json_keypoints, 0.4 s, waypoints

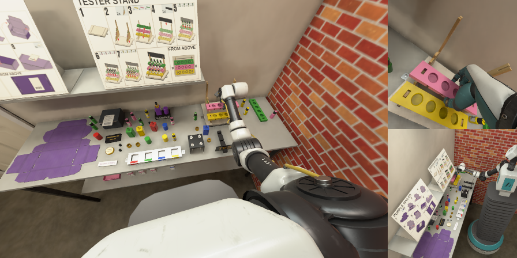R 614 -351 103, -1 1 -100, 100 -8 -1, 27, tips 15 18 124, 15 74 125, 7 45 63, -10 42 56, -22 42 51. Base. Head -14 55. Camera 63 -22 711, 55 -14 -82, -24 -97 0
{"arm": {"points": [614.5, -352.5, 222.9, 590.2, -349.6, 103.1, 637.1, -353.2, 102.7], "thumb": [15.1, 17.5, 124.4], "index": [15.1, 73.9, 125.2], "middle": [6.6, 45.2, 62.6], "ring": [-9.9, 42.4, 55.9], "little": [-21.7, 41.7, 50.7]}, "base": [0.0, 0.0, 0.000], "head": [-0.245, 0.961]}

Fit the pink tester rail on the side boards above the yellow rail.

{"arm": {"points": [614.9, -354.1, 218.0, 597.8, -352.6, 98.1, 629.7, -355.1, 97.8], "thumb": [16.7, 36.3, 120.4], "index": [17.1, 56.3, 121.4], "middle": [6.6, 44.8, 62.8], "ring": [-10.4, 41.9, 56.4], "little": [-21.0, 40.9, 51.3]}}
